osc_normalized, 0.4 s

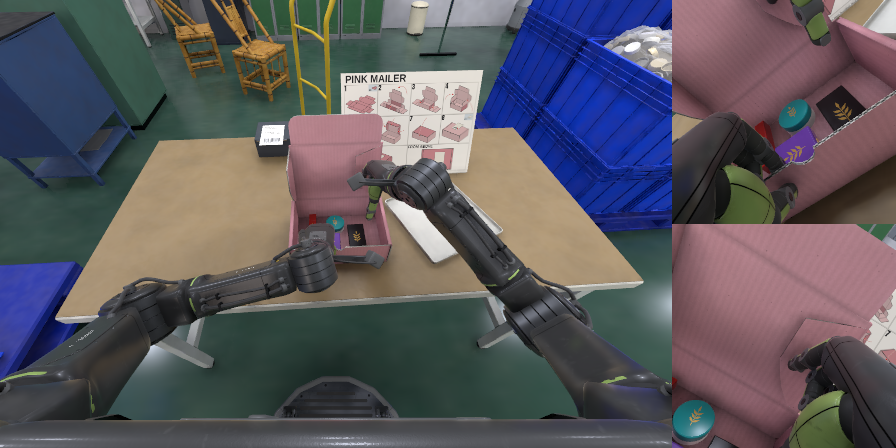R 535 -73 942, 18 21 -96, 97 10 21, 67, tips 15 -7 124, 16 105 124, 7 43 74, -10 40 66, -21 39 59. L 426 21 852, 15 -1 -99, -99 -4 -15, 0, tips 15 -43 120, 17 -54 123, 7 -45 63, -10 -42 56, -22 -42 51. Base. Head 0 52. Camera 93 0 1395, 62 0 -79, 0 -100 0

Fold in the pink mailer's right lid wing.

[-0.226, -0.136, -0.011, 0.008, 0.010, 0.289, -0.30, -0.001, 0.010, 0.000, -0.008, -0.061, 0.025, 0.000, 0.000, 0.000, 0.000, 0.000, 0.000, 0.000, 0.000, 0.000, 0.001, -0.022, 0.048, 0.000, 0.000, 0.000, 1.00, -0.027, 0.145, 0.080, -0.036, -0.155, 0.096, 0.000, 0.000, 0.000, 0.000, 0.000, 0.000, 0.000, 0.000, 0.000, 0.000, 0.000, 0.000, 0.000, 0.000]
